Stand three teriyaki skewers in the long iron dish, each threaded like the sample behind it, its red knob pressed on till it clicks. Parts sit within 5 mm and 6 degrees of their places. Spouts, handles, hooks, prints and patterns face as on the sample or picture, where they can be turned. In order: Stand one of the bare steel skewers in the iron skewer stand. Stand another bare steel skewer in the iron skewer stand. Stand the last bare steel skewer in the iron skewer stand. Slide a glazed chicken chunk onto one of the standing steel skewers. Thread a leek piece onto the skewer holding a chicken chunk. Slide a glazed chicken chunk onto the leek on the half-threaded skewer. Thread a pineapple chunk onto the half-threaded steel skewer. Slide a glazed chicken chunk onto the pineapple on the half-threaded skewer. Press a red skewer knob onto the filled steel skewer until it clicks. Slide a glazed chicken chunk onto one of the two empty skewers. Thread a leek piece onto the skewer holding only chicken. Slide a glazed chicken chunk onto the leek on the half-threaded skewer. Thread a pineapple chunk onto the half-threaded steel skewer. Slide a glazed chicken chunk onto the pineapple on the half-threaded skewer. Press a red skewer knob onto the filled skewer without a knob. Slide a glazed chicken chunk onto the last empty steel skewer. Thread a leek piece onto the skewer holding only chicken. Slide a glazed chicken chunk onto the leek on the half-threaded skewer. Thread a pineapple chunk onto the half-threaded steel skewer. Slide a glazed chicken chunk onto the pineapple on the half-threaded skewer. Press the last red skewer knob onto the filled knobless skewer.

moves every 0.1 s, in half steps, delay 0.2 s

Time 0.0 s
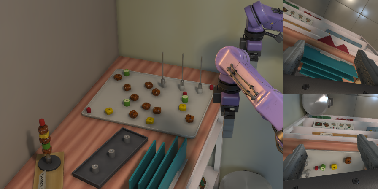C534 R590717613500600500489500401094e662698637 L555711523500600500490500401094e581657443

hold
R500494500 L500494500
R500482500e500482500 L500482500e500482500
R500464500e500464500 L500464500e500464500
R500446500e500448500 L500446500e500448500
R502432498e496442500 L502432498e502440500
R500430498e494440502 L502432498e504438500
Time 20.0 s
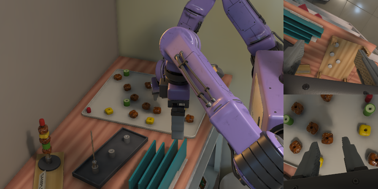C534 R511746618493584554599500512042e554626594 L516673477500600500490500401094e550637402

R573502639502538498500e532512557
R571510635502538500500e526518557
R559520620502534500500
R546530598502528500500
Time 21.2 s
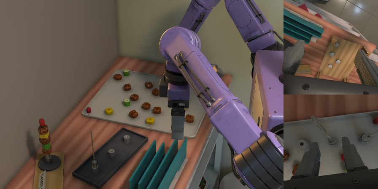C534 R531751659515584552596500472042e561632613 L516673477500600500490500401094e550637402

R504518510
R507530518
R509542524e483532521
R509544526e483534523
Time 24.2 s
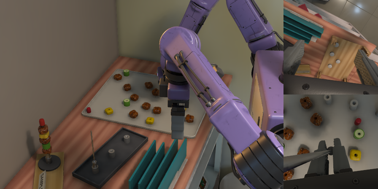C534 R515745630493584555599499513014e558625599 L516673477500600500490500401094e550637402

R428502359498458500500e466508449
R430502359498458500500e464510449
R428502359498456500500e464514449
R428504359498456502500e464518451
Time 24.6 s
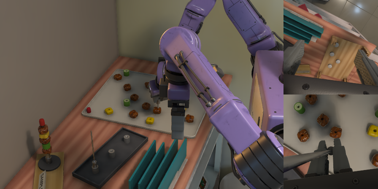C534 R503745605480584551593499537014e551626588 L516673477500600500490500401094e550637402

R428504359498456502500e464522451
R426504359498458502500e464524453
R426504359498458500500e464528455
R423504361498458500500e464534457
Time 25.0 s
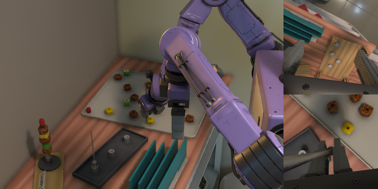C534 R491746583469584545581499558014e546629580 L516673477500600500490500401094e550637402

R421506367498458500500e464538461
R423508379498460500500e463540467
R427512413500466502500e465540483
R436514451500474502500e470536497
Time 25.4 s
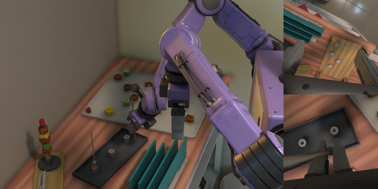C534 R481747565461584538568499573014e541633575 L516673477500600500490500401094e550637402

R455512482500484502500e480526505
Re490514506
hold
hold
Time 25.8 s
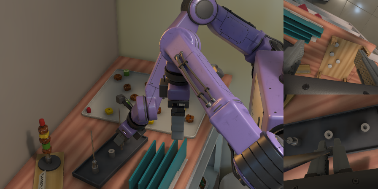C534 R471749553455584531556499583014e536639573 L516673477500600500490500401094e550637402

hold
hold
R481502513
R465508525
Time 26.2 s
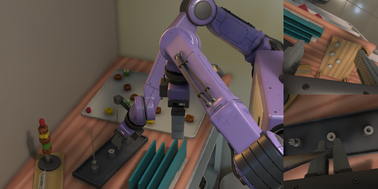C534 R470749553454584530555499584014e536639573 L516673477500600500490500401094e550637402

R457514530498500500500
R461520526
R473520517
R486520507
